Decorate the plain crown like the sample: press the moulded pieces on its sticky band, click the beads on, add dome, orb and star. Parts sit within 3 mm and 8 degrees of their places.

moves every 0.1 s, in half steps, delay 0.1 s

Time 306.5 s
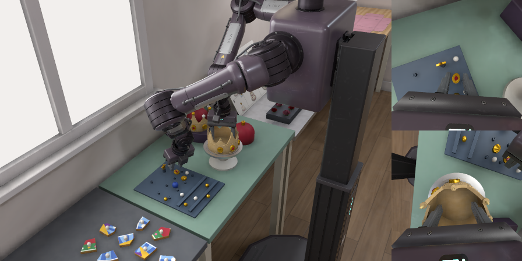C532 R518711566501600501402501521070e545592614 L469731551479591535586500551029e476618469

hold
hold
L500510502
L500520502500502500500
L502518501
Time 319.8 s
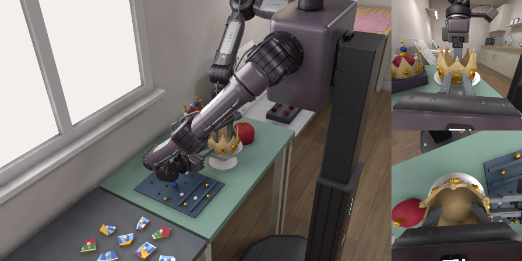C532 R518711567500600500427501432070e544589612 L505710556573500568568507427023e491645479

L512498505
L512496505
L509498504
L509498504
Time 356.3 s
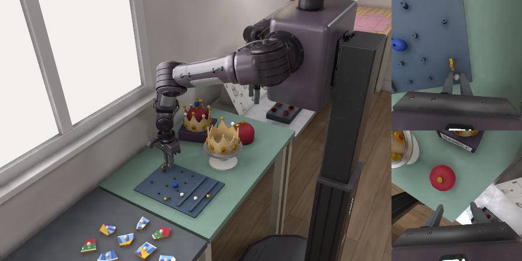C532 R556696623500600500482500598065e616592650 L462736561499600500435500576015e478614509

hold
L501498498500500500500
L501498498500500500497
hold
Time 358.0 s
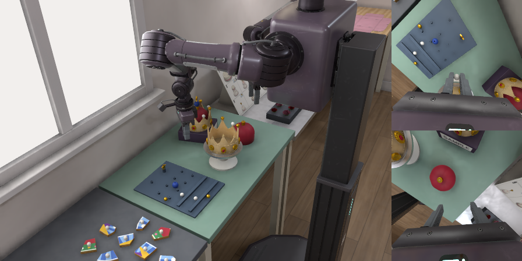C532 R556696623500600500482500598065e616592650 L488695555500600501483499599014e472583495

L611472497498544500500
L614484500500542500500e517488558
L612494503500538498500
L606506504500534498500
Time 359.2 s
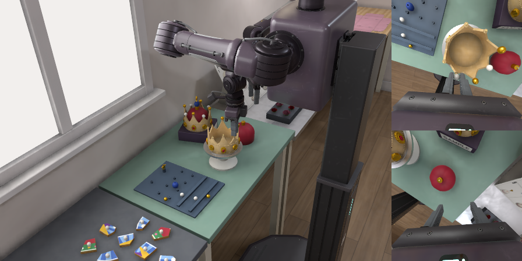C532 R556696623500600500482500598065e615592650 L529696556500600500533500594014e480587518

L499502496
L497506495
L499508494500498500500
L501508496
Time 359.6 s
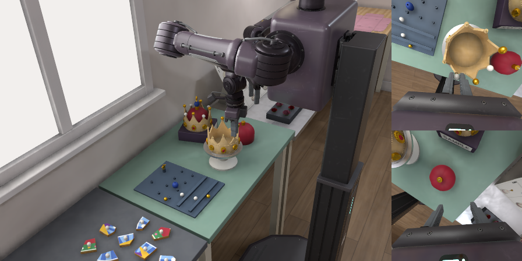C532 R556696623500600500482500598065e615592650 L529698556500600500533500594014e480588518

L501506498
hold
hold
hold
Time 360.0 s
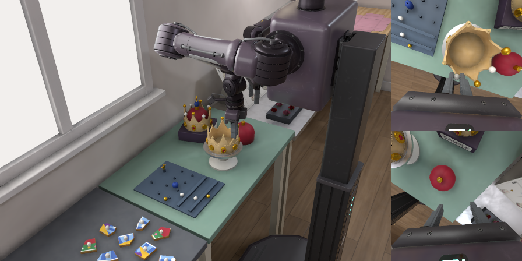C532 R556696623500600500482500598065e615592650 L529699556500600500532500595014e480588518

L501502498
L501506498
hold
hold
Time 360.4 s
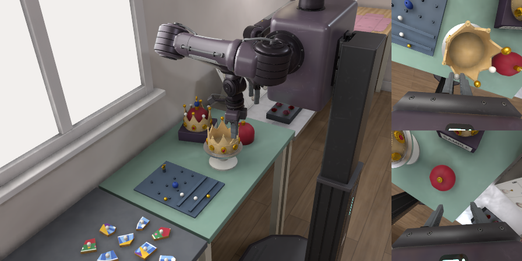C532 R556696623500600500482500598065e615592650 L529699556500600500532500595014e480589518

L499504496500500500510
L499504496500500500507
hold
hold
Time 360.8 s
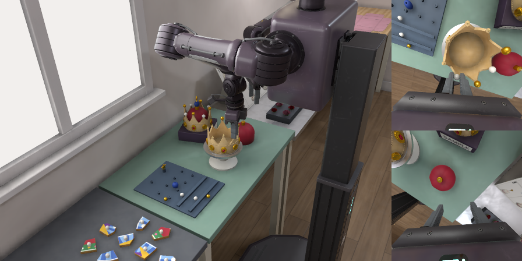C532 R556696623500600500482500598065e615592650 L529699556500600500533500595019e480589518

hold
hold
hold
hold
L501468496500500500503e501476496
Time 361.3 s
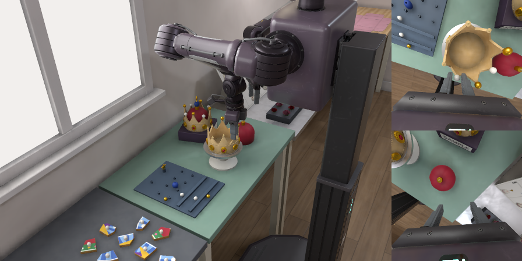C532 R556696623500600500482500598065e615592650 L529700556500600500532500595021e480589518

L493442489e495454481
L464438470500502500500
L433452447500504500500
L414482429500506500500
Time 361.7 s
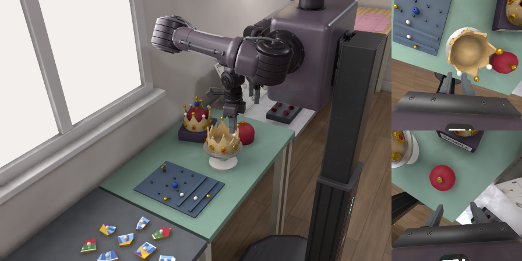C532 R557696623500600500482500598065e615592650 L521688550500600500534500594024e476579506

L406512423500508500500
L407534424500508500500e477538376
L413550431500506500500e484576370
L417566432500506500500e497576389
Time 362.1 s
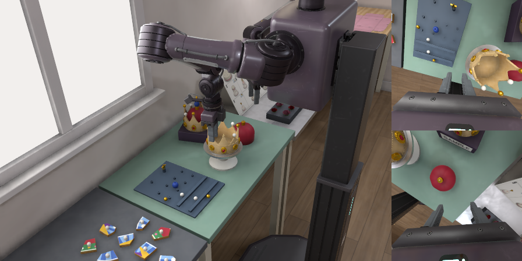C532 R556696623500600500482500598065e616592650 L503693536501600500538499592024e471586478

Re492498502 L421574433500508502500e508562409
L427580440500508502500e513556429
L432586443500508502500e516556449
L440590451500506502500e510544475
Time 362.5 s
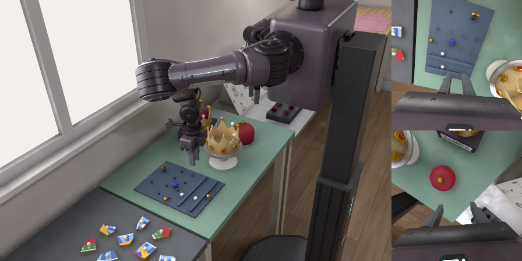C532 R556696623500600500482500598065e615592650 L484713520501600500544500590024e474599461

L451588461500504502500e510550489
L472574478e506546500
L491556490500502500500
L498528499
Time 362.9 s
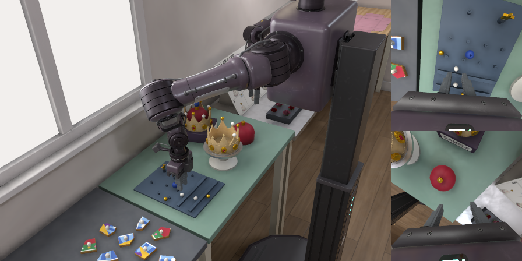C532 R556696623500600500482500598065e615592650 L477728515500600500546500589024e475608461

hold
hold
hold
L502514500
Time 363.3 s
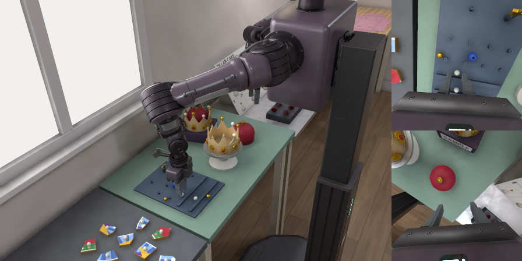C532 R556696623500600500482500598065e615592650 L476730515500600500546500589024e475608461

L500528500500498502500
L502526500
L502516500
L502508500
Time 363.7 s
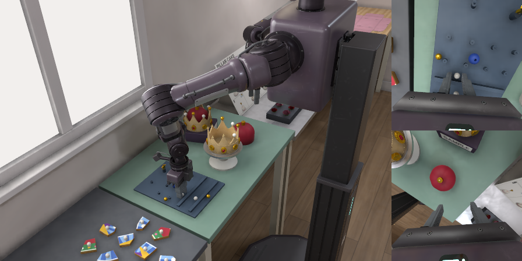C532 R556696623500600500482500598065e615592650 L476735515500600500545500589024e475612463

hold
hold
L501498498500500500497
hold
hold
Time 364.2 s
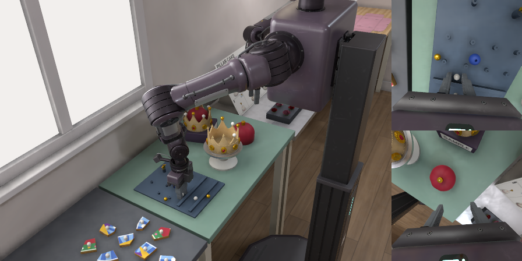C532 R556696623500600500482500598065e615592650 L476736515500600500545500589024e475612463

L502498500500500500497
hold
L502500500500500500497
hold
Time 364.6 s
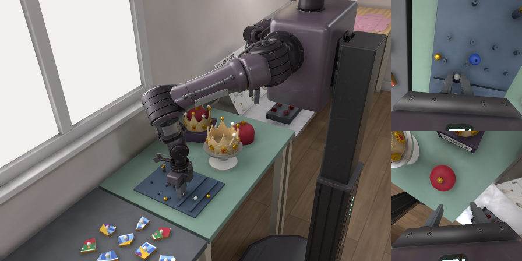C532 R556696623500600500482500598065e615592650 L476736515500600500545500589015e475612463

L501498498500500500497
hold
hold
L500500500500500500497
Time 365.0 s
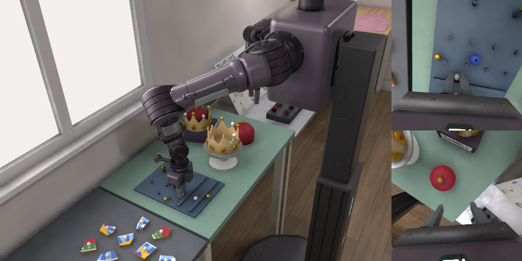C532 R556696623500600500482500598065e615592650 L476736515500600500545500589014e475612463

hold
hold
hold
L502472501502504501500
L503442505502512501500
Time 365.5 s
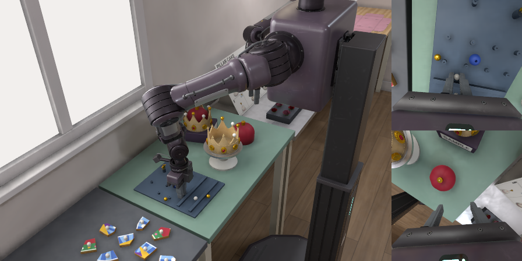C532 R556696623500600500482500598065e615592650 L476734515500600500547500589014e475611462

L504422517500528500500
L508412531498546500500
L511408545498562500500
L515412552500570500500e488454534
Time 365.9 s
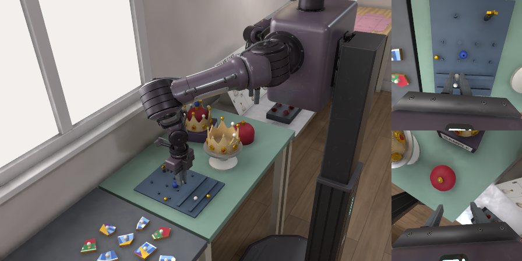C532 R556696623500600500482500598065e615592650 L477718520499600500568500573014e474602462

L518418555500572498500e487452547
L521426559498576500500
L528436563498576500500
L534442568500576500500
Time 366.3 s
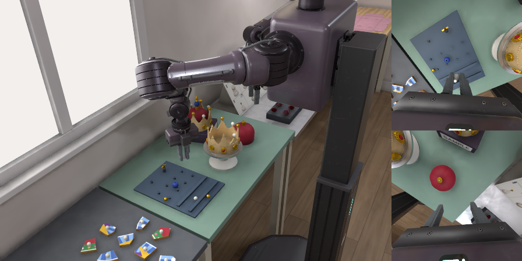C532 R556696623500600500482500598065e615592650 L482699535499600500598501518014e471592472

L538454571500578500500
L543464574500578500500
L547474579500576500500
L551482580500574500500e515480599
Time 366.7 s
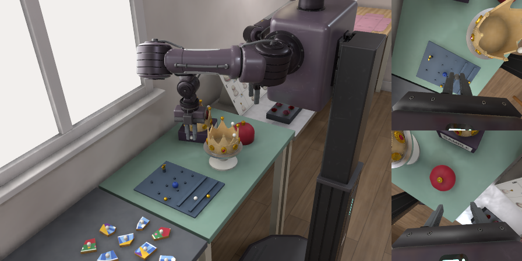C532 R556696623500600500482500598065e615592650 L491691552499600500591501459014e471587490

L556488583500574500500
L558494582500570500500
L557506578500562500500
L553518569500552500500
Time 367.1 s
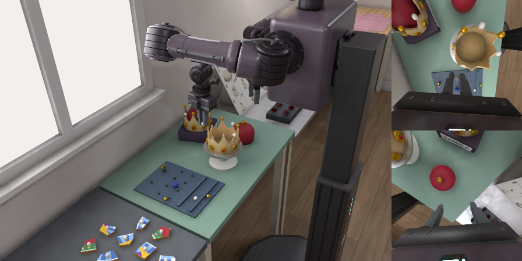C532 R556696623500600500482500598065e615592650 L502689569499600500562500422014e477584512

L534530543502532500500
L515536519502516500500
L505526503
hold
